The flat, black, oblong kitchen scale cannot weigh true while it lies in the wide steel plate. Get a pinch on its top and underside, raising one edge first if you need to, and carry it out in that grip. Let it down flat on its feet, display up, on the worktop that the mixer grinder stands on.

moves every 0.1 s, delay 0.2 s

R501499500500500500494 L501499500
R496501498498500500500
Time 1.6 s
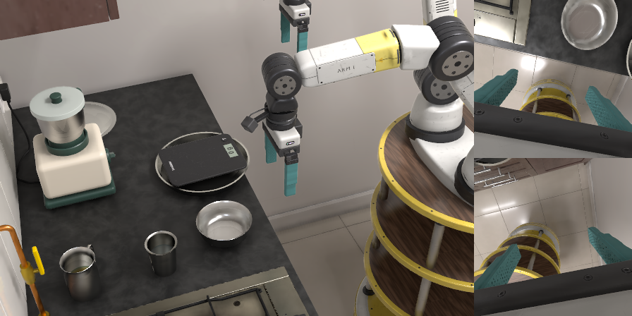C540 R536733642500600500470500596110e624653642 L519744520500600500471500596110e607671532

R488504494495501501480
R476508490491502502500
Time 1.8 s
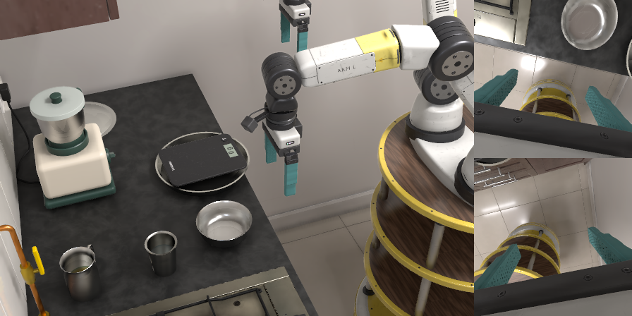C540 R534734642500600498471502596110e623654642 L519744520500600500471500596110e607671532

R464512485487502503473
R457516482484503503500
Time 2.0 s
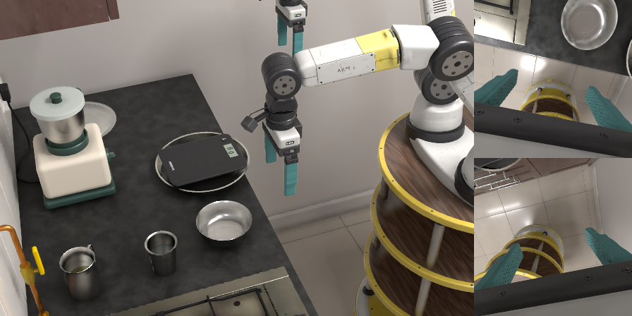C540 R530735640499600493472507596090e618655642 L519744520500600500471500596110e607671532

R454518481482503503485
R454519481482503504500
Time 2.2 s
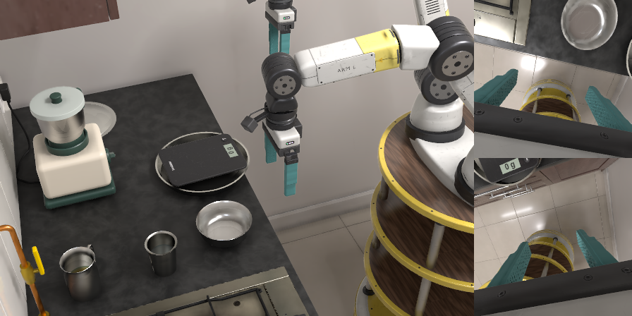C540 R520739636497598481474518595075e610657643 L519744520500600500471500596110e607671532

R454520481483504504490
R455522482483504504500
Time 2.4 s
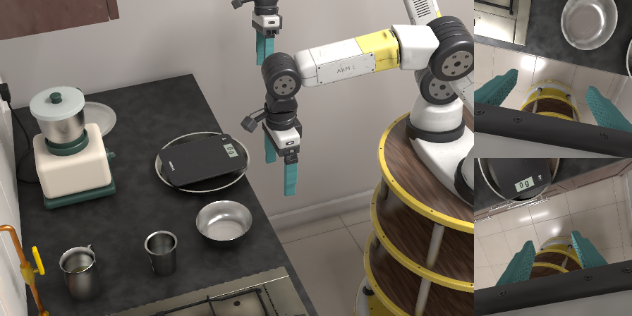C540 R510743632495595468475530592060e600661645 L519744520500600500471500596110e607671532

R455524482483503504500
R455524482483503504500
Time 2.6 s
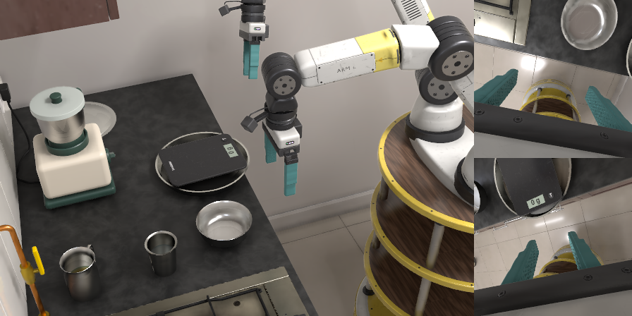C540 R497750627491588454477543587050e591666647 L519744520500600500471500596110e607671532

R456525482483503504500
R458526483483503504500
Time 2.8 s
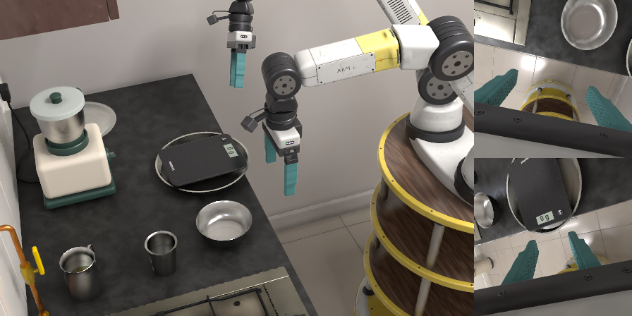C540 R490754624489583446478551583050e582673649 L519744520500600500471500596110e607671532

R458527483484503504500
R460527484485504504500
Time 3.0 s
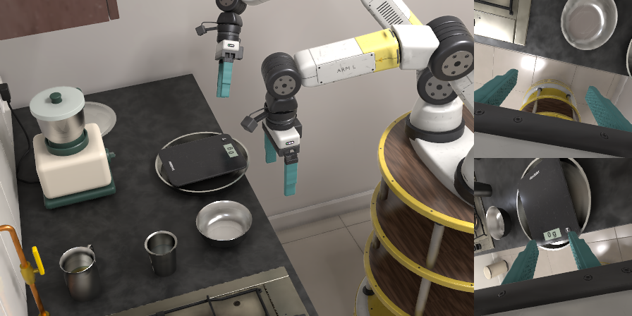C540 R480760620486576436478561576050e574681653 L519744520500600500471500596110e607671532

R462527485485504503500
R469522488487503503500
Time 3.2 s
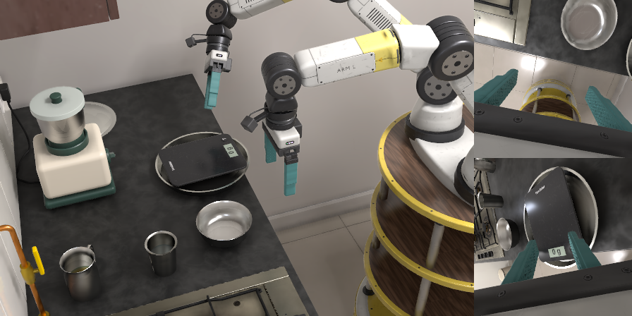C540 R471766617483568428479568570050e566690655 L519744520500600500471500596110e607671532

R478516491491502503500
R489508494495501502500
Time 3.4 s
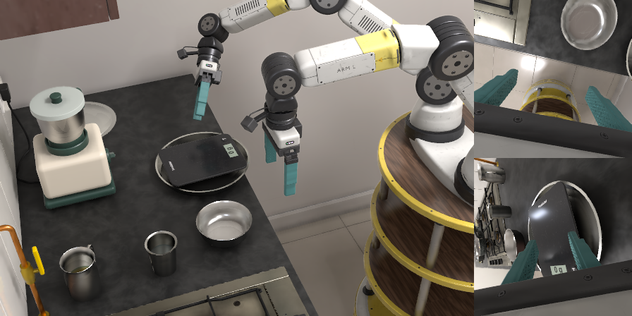C540 R464772614480560422479575563050e560700657 L519744520500600500471500596110e607671532

R497502497
hold
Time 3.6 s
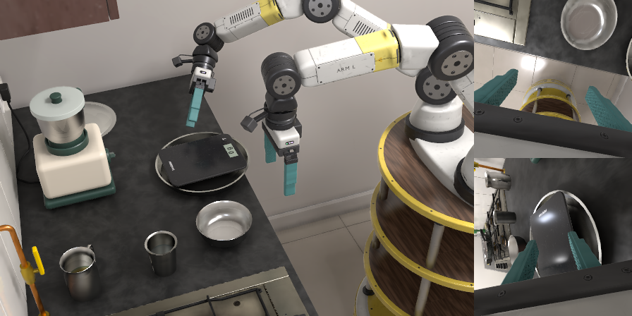C540 R460774613479556420478577560050e558704658 L519744520500600500471500596110e607671532

hold
hold
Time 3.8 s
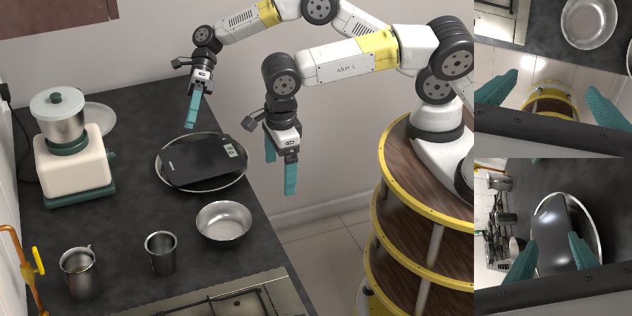C540 R460774613479556420478577560050e557705658 L519744520500600500471500596110e607671532

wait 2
R502498499
hold
R502498499
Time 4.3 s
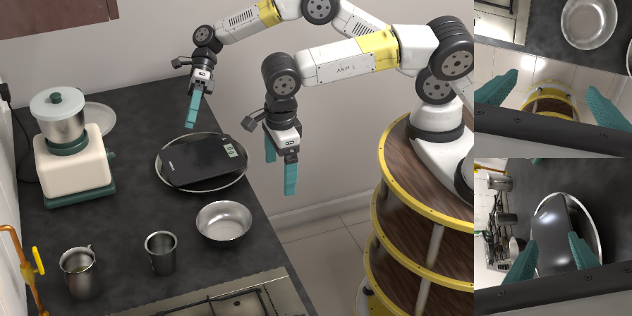C540 R460774613479556420478577560050e558704658 L519744520500600500471500596110e607671532

R502499499
hold
R502501499
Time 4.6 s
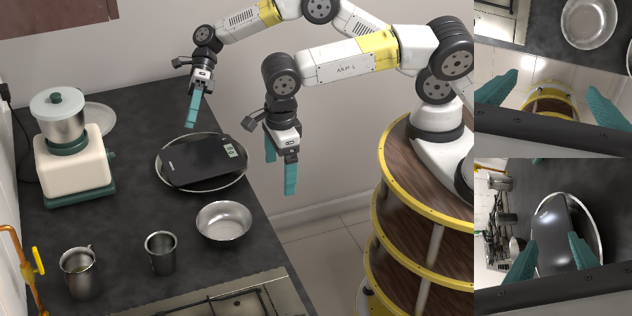C540 R460774612479556420478577560050e558704658 L519744520500600500471500596110e607671532

R502507497
R501513496
R501516494
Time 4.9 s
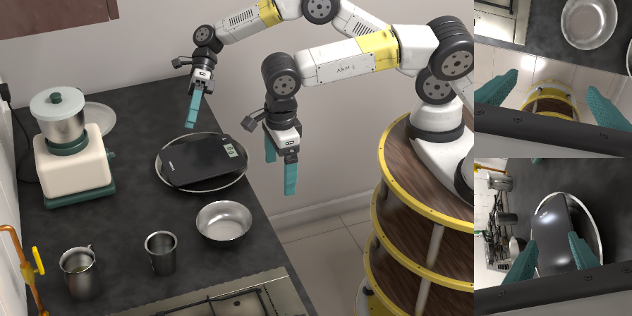C540 R461774612479556420478577560050e557705658 L519744520500600500471500596110e607671532

R502515492
R502513491
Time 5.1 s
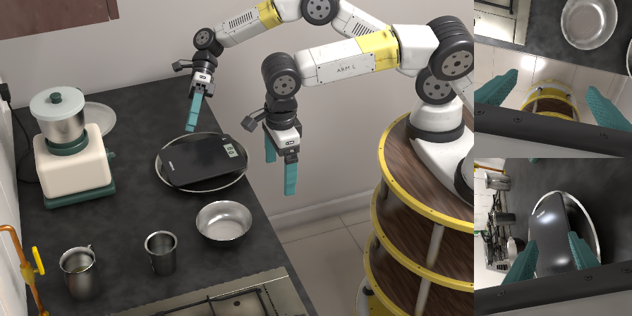C540 R460778611479556420478577560050e557706658 L519744520500600500471500596110e607671532

R502510491
R501508491
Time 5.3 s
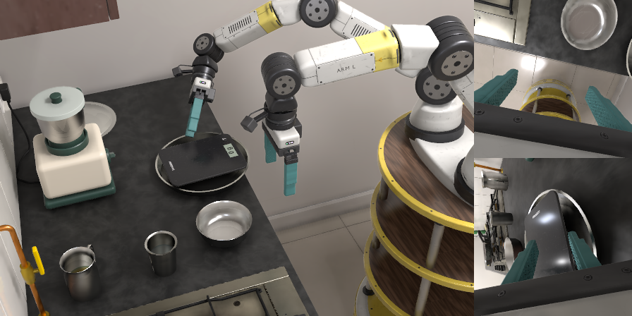C540 R461781610479556420479577560050e556707658 L519744520500600500471500596110e607671532

R501506491499500500500
R502504491498500499500
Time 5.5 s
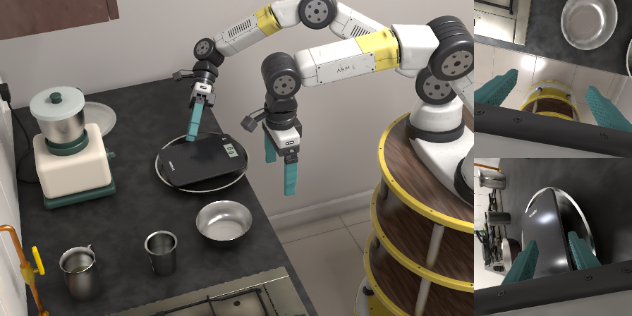C540 R461784608479556420478577560050e555708657 L519744520500600500471500596110e607671532

R502503491497500499500
R501502491495500498500
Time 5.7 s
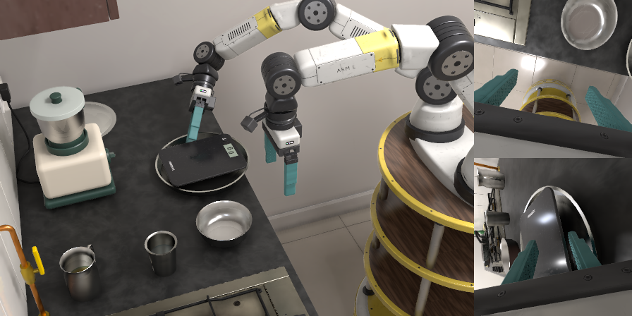C540 R461785606479555419479578559050e555709657 L519744520500600500471500596110e607671532

R501500492494500498500
R501497494494500498500
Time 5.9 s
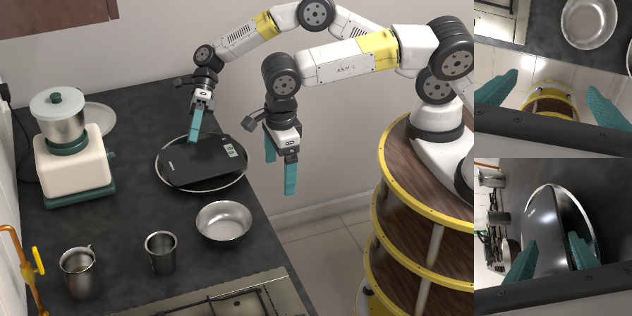C540 R461786604480553418480580557050e554711657 L519744520500600500471500596110e607671532

R501494497495500498500
R501490500494500498500
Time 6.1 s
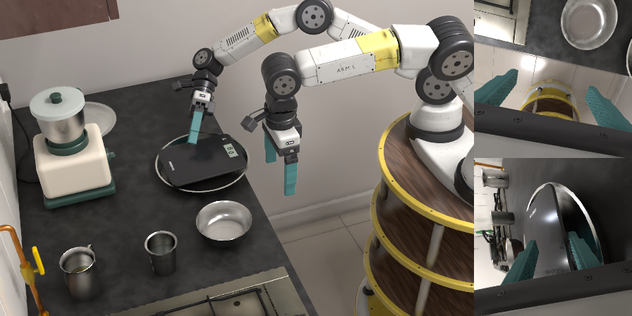C540 R461786602481550415481583553050e553713658 L519744520500600500471500596110e607671532

R501485501492500498500
R501485501490500497500
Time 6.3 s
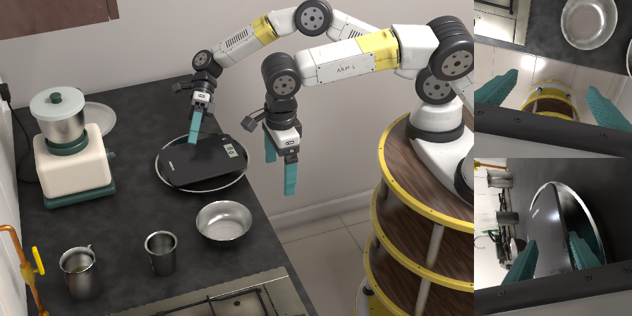C540 R461785602482547413483585550050e553715659 L519744520500600500471500596110e607671532

R501485501489500497484
R501485501491500497500
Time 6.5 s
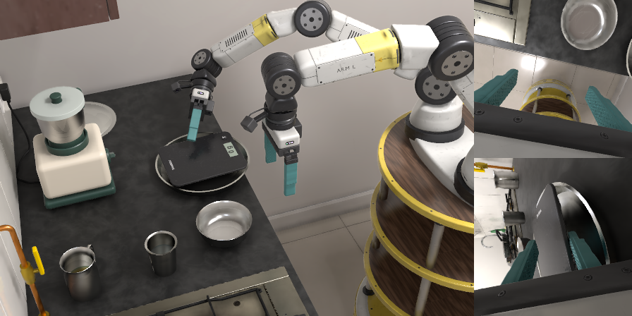C540 R460782603483541411484589544050e553717660 L519744520500600500471500596110e607671532

R501486501493500498500
R502491499
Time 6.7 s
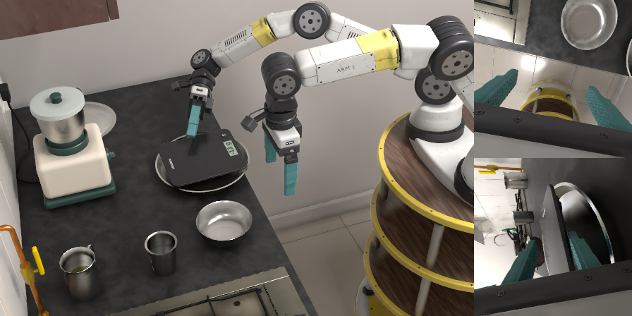C540 R460779603484534408487592537050e552719662 L519744520500600500471500596110e607671532

L502500499
hold
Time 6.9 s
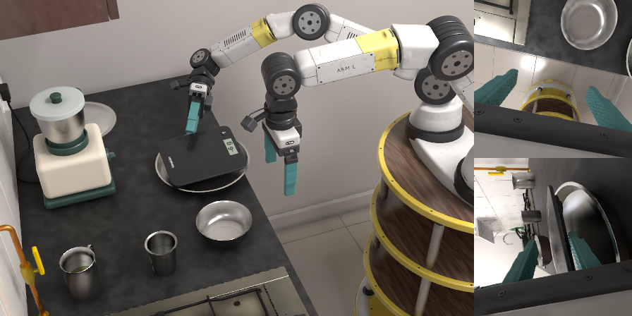C540 R460777603484531406488594533040e552720662 L519744520500600500471500596110e607671532

R502499499500500500466
hold
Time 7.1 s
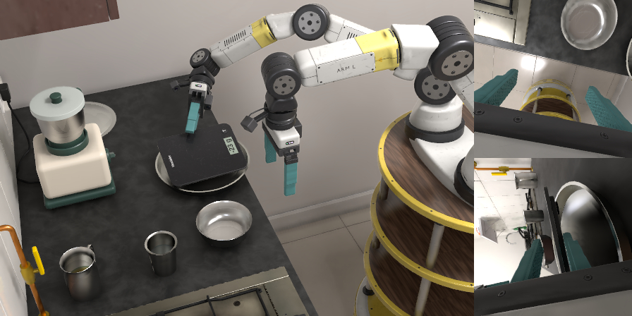C540 R460777603484530406488594532034e552720662 L519745520500600500471500596110e607671532

hold
hold
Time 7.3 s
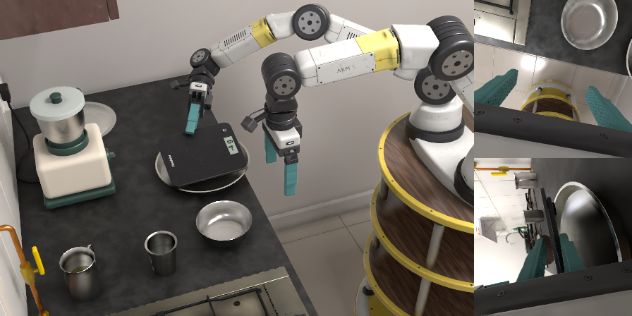C540 R460777603484530406488594532014e552720662 L519745520500600500471500596110e607670532

R501498499
hold
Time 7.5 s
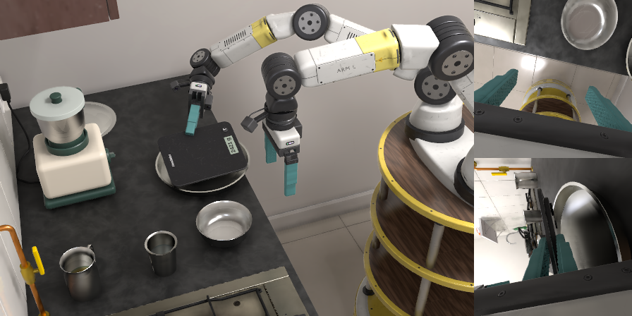C540 R460777603484530406488594532013e552720662 L519745520500600500471500596110e607670532

hold
R502497499
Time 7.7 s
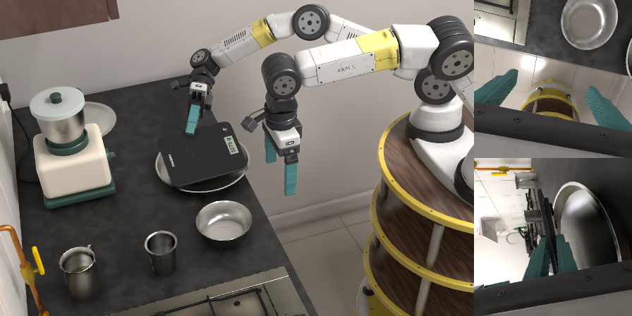C540 R460777603484530406488594532013e552720662 L519744520500600500471500596110e607671532

R502491499
R501483502500501500500
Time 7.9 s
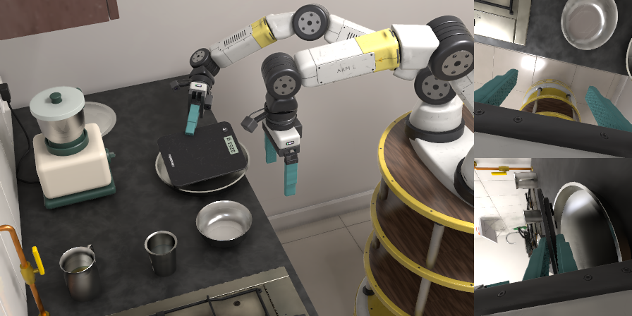C540 R460777603484530406488594532013e552720662 L519745520500600500471500596110e607671532

R499477513499507500500
R497478525498513499500
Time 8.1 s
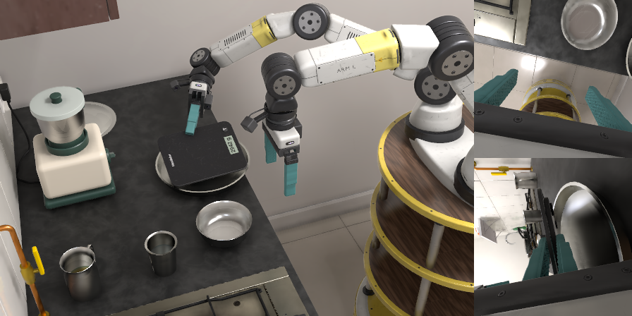C540 R460773603483532407488593534013e553717662 L519745520500600500471500596110e607670532

R496482532498516499500
R496489532499516500500
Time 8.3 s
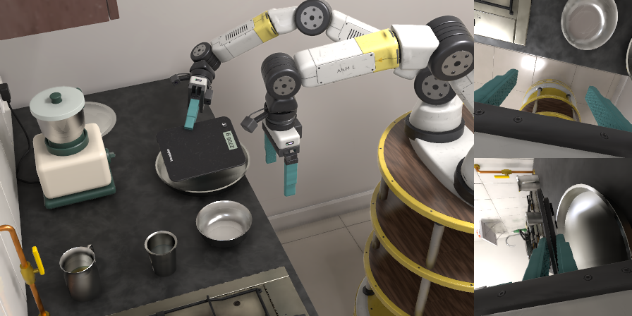C540 R459769609474531409492594534013e557711665 L519744520500600500471500596110e607670532

R496493532499516500500
R496495531499517500500
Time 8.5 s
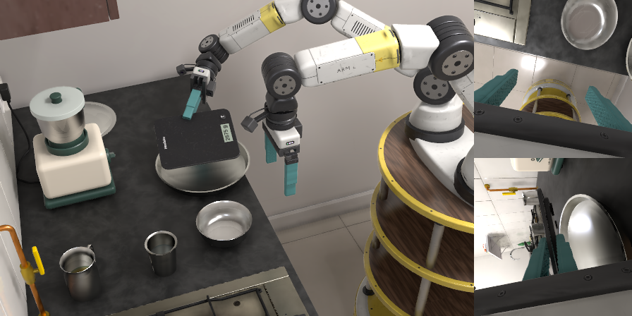C540 R458767614465531411495594535013e562705669 L519744520500600500471500596110e607671532

R497496531499517500500
R497497531498516500500
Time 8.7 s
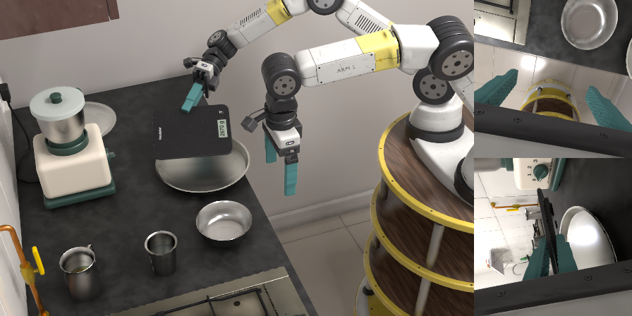C540 R456766623451531419501594535013e566701672 L519745520500600500471500596110e607671532

R496497530498516500500
R496497529499517500500
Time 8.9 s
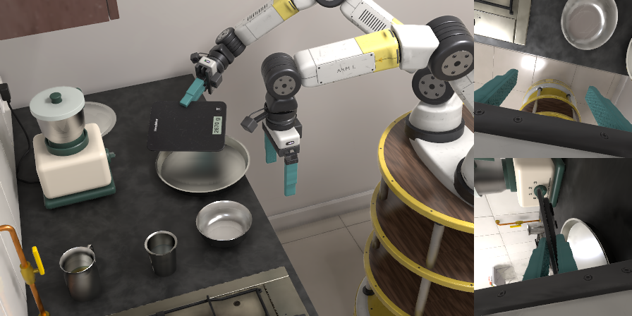C540 R455766629443531424504594535013e570698675 L519744520500600500471500596110e607671532

R496497529499517500500
R496498528499516500500
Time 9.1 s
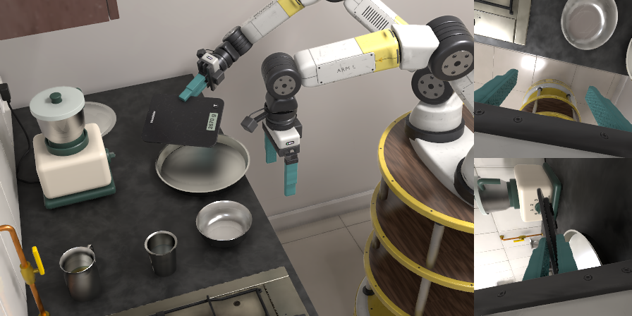C540 R454766635434530432509594534013e574695676 L519745520500600500471500596110e607671532

R495498529499516500500
R495497528499517501500
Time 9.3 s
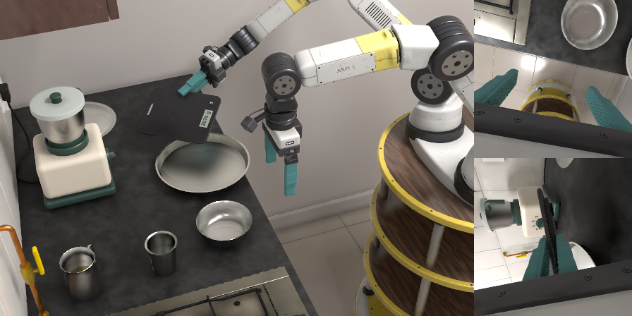C540 R452766644423531444514594532013e577693678 L519744520500600500471500596110e607671532

R495498528499517501500
R495498526498516500500
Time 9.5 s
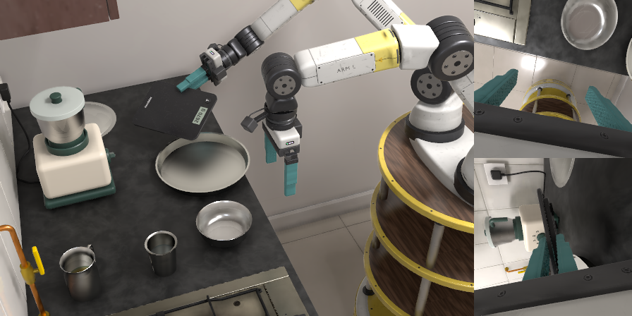C540 R451766649418531452517594531013e579692679 L519745520500600500471500596110e607671532

R494499527498516500500
R493501528499517501500
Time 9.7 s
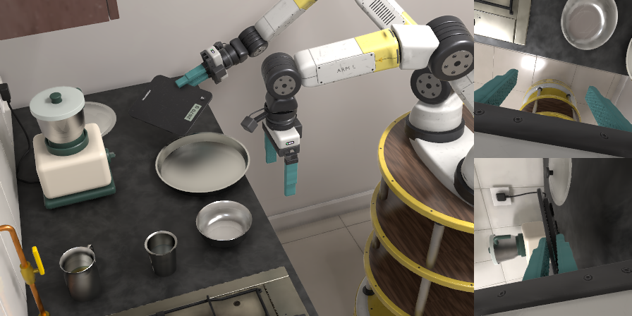C540 R450766655412531463521594528013e580690678 L519744520500600500471500596110e607671532

R492505528499517501500
R491508528499516501500
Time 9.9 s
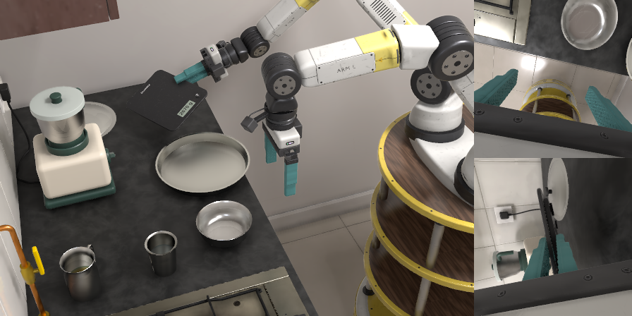C540 R448767661408531475525594524013e579689676 L519744520500600500471500596110e607671532

R490516527500511501500
R490523522500505502500
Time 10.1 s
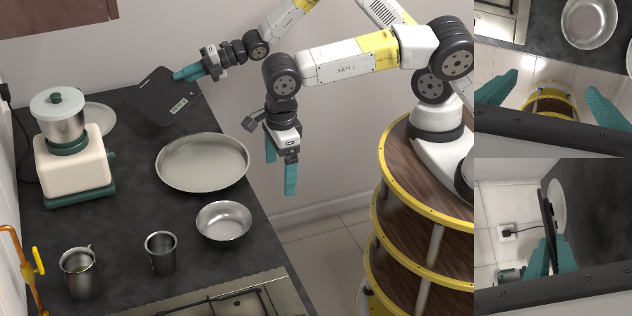C540 R446769668406532487529594521013e576689672 L519745520500600500471500596110e607671532

R494523514499502502500
R499517504
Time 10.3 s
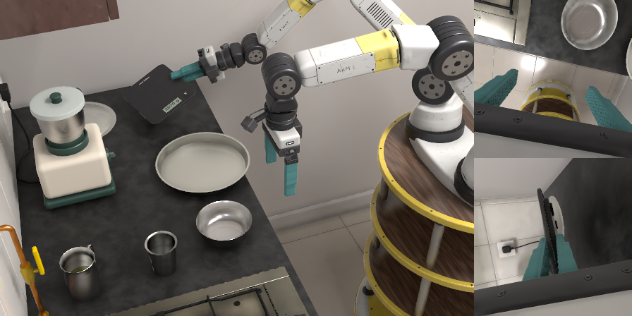C540 R443774673405532494530593519013e572694672 L519745520500600500471500596110e607671532

R501510499e493513504 L502499499
R501506499e495510505
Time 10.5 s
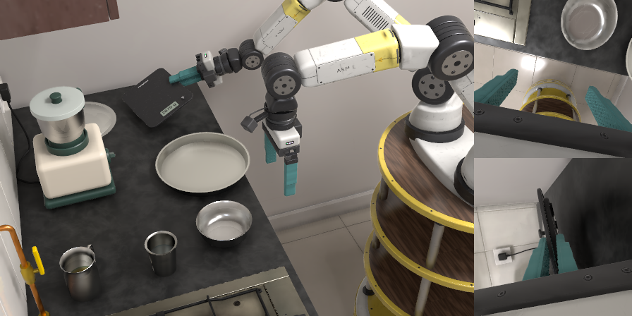C540 R442780676405531495530594519013e570697673 L519745520500600500471500596110e607671532

R501502500
hold
